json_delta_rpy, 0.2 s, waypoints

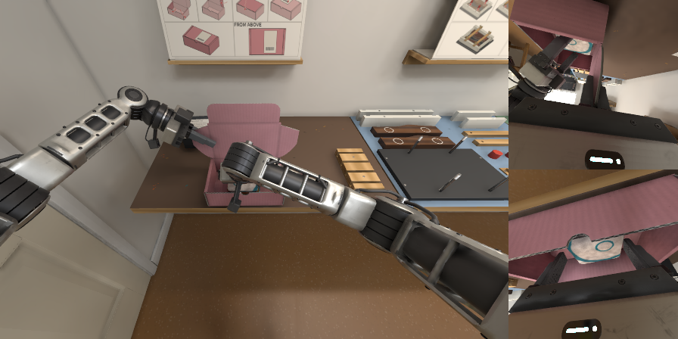R 491 28 39, 50 1 -87, -1 100 0, 104. L 555 124 133, 1 -82 -57, 100 1 1, 3. Base. Head 0 47. Camera 120 0 481, 68 0 -73, 0 -100 0

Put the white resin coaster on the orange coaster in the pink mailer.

{"right": {"position": {"x": -3.0, "y": 0.1, "z": 8.0}, "rotation": {"roll": -0.3, "pitch": 0.1, "yaw": 0.0}}, "left": {"position": {"x": 0.0, "y": 0.0, "z": -0.2}, "grip": 0.00}, "base": {"forward": 0.1, "left": -0.1, "turn_left": 0.0}, "head": {"pan": -0.1, "tilt": 0.0}}
